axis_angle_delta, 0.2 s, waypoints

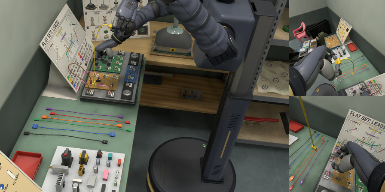R 540 14 968, 1 34 -94, 100 -2 0, 13, tips 15 27 124, 16 66 125, 7 44 74, -10 40 66, -21 39 59. L 477 126 1236, 42 0 -91, -1 -100 0, 8, tips 18 -32 106, 17 -65 107, 6 -45 62, -10 -42 56, -22 -42 51. Base. Camera 308 1279 1899, 1 -76 -65, -99 -8 7

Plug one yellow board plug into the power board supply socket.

right position: 0.5 2.0 -0.4; rotation: -0.19 -0.07 -0.98 2.6; gripper: 1.3; thumb: 0.0 0.1 0.0; index: 0.0 0.0 0.0; middle: 0.0 0.0 0.0; ring: 0.0 0.0 0.0; little: 0.0 0.0 0.1
left position: 0.0 0.0 0.0; gripper: 0.0; thumb: 0.1 -0.4 -0.2; index: 0.1 0.5 -0.2; middle: 0.0 0.0 0.0; ring: 0.0 0.0 0.0; little: 0.0 0.0 0.0
base: 0.0 0.0 0.0
